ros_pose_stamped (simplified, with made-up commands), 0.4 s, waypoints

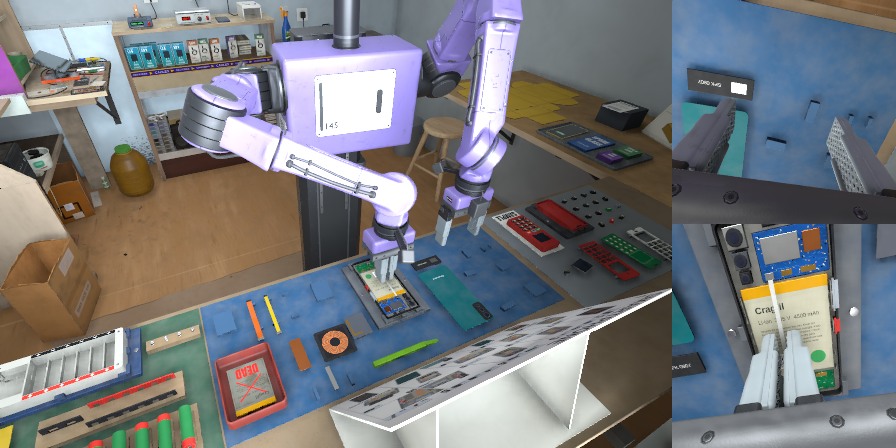R 449 -33 33, 0 0 -100, 12 -99 0, 8. L 413 159 73, 0 -1 -100, -12 99 -1, 82. Base. Camera 954 -294 618, -75 22 -62, 28 96 0
right_pose: {position: {x: 0.4488, y: -0.0332, z: 0.0330}, orientation: {x: 0.998, y: 0.061, z: -0.001, w: 0.000}}
right_gripper: {position: 0.0084}
left_pose: {position: {x: 0.4128, y: 0.1589, z: 0.0729}, orientation: {x: 0.062, y: -0.998, z: 0.004, w: 0.002}}
left_gripper: {position: 0.0817}
base: {forward: 0.0000, left: 0.0000, turn_left: 0.000}

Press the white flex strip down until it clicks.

right_pose: {position: {x: 0.4531, y: -0.0332, z: 0.0352}, orientation: {x: 0.998, y: 0.061, z: -0.001, w: 0.000}}
right_gripper: {position: 0.0114}
